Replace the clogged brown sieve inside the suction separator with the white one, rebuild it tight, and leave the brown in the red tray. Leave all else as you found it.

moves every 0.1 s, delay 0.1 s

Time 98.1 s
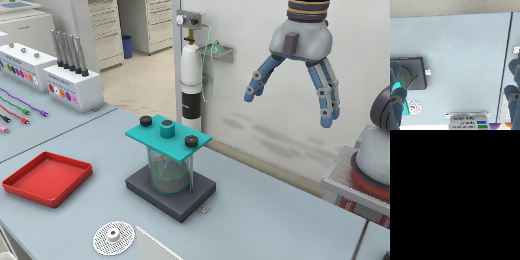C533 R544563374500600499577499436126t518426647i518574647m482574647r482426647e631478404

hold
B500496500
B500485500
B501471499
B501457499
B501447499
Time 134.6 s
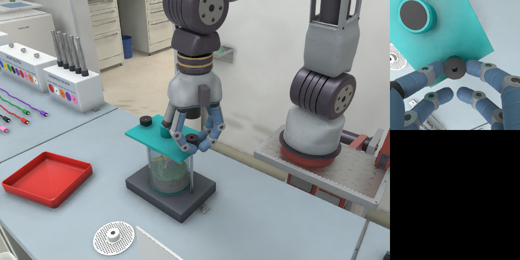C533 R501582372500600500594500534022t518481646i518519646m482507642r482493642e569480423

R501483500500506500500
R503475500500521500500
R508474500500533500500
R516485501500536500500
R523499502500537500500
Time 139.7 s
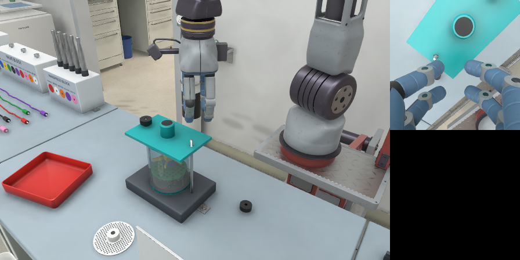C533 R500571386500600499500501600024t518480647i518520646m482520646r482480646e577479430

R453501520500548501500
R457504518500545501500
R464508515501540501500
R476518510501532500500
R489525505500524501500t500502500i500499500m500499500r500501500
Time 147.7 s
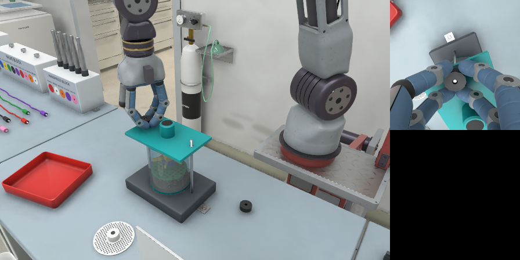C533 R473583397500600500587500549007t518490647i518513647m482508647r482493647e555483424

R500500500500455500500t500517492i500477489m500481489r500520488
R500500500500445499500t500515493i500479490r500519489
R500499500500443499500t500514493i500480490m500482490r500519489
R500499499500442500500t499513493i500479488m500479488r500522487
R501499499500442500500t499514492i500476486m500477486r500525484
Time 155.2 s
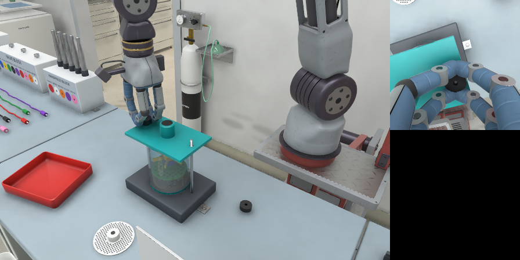C533 R473583397500600500434500575000t519499643i518504645m482503645r482498646e555483424

R500499499500442499500m500472483
R500499499500442499500
R500499499500443500500
R500499499499443500500t499514491r500530480
R501499499500442499500
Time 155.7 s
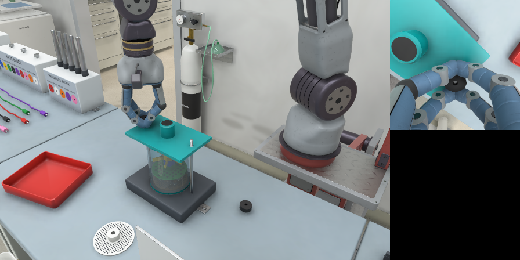C533 R473583397500600500402500481000t519499643i518505645m482503645r482497646e555483425

R501499499500442499500
R501499499500442499500
R501499499500442499500
R501499499500442500500
R501499499500442500500r500531479
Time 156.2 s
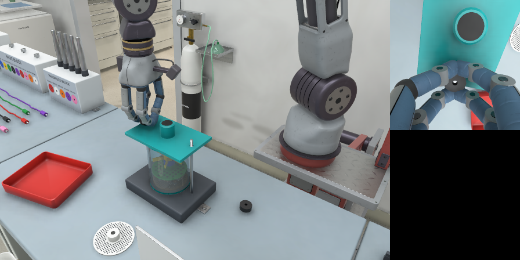C533 R473583397500600500468500405000t519499643i518505645m482502645r482496647e555483424

R501499499500442499500r500533478
R501499499500442499500
R501500499500442499500r500532478
R501500500500442499500
R501499500500442499500m500474483r500532478
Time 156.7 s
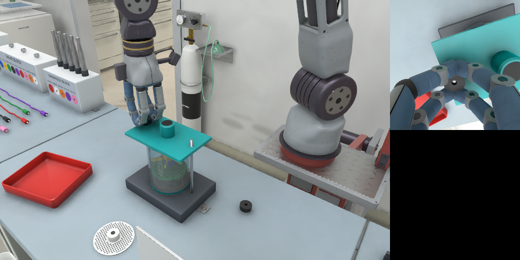C533 R473583397500600500566500425000t519498643i518504645m482502644r482495647e555483425

R500499500500443500500t499508495i500481489m500482489r500523485
R500499499500446500500t499496501i500498498m500500498r500505495
R500499499500462500500t499487503i500510502m500512502r500491499
Rt499486503i500513502m500514502r500489500
R500499499500516500500t499487503i500513502m500514503r500488501
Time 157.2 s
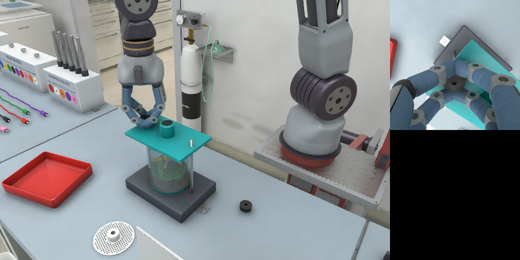C533 R474583397500600500600500508000t519494644i518505645m482504644r482494645e555483425

R500500500500542500500t499492501i500509501r500493501
R500501500500555500500t500499501i500502501m500502501r500498501
R500500500500558500500t500502500i500499500
R500500500500558500500m500499500r500501500
R500500500500557500500i500498500
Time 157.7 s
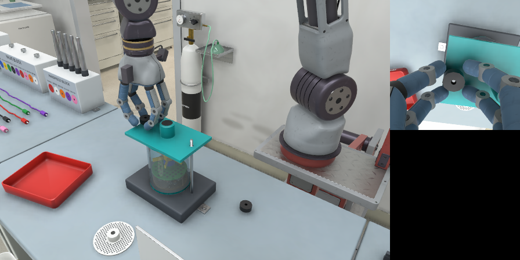C533 R474583396500600500583500444019t518483647i518517647m482516647r482483647e555483425

R500500500500557500500i500499500
R500500500500558500500t500501500
R500500500500558500500
R500500500500558500500
R500500500500558501500
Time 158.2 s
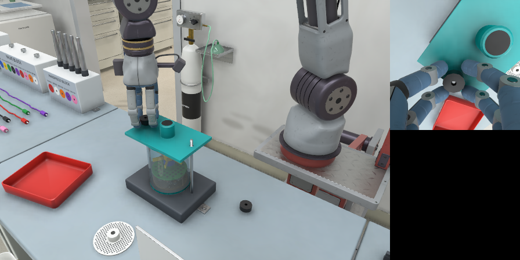C533 R474583396500600500494500400016t518484647i518516647m482516647r482484647e555483425

R500500500500558501500
R500500500500557500500
R500500500500557500500
R500500500500558500500
R500500500500558500500
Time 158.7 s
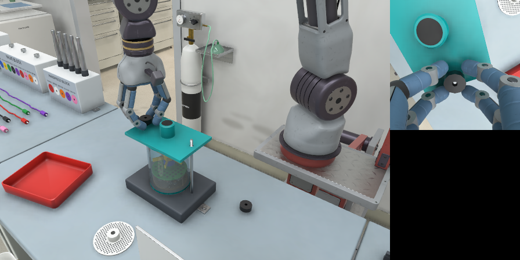C533 R473583396500600500411500455015t518485647i518516647m482516647r482484647e555483425

R500500500500558500500
R500500500500558501500
R500500500500558501500
R500500500500557500500
R500500500500557500500
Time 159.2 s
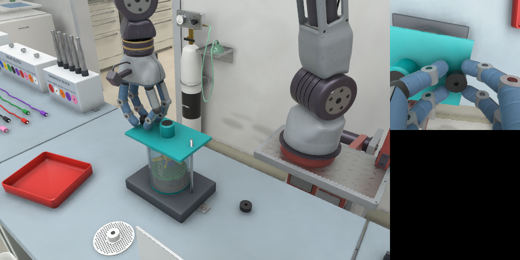C533 R474583396500600500417500555015t518485647i518516647m482516647r482484647e555483425

R500500500500558500500
R500500500500558501500
R500500500500558501500
R500500500500557500500
R500500500500557500500
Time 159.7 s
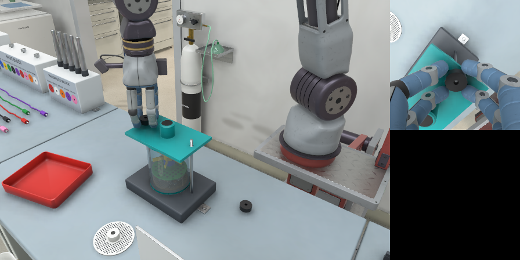C533 R474583396500600500506500600015t518485647i518516647m482516647r482484647e555483425

R500500500500558500500
R500500500500555500500t500502500i500498500m500497500r500502500
R500500500500538500500t500506500i500494500m500494500r500505500
R500500500500520500500
Rt500506500i500494500m500494500r500505500
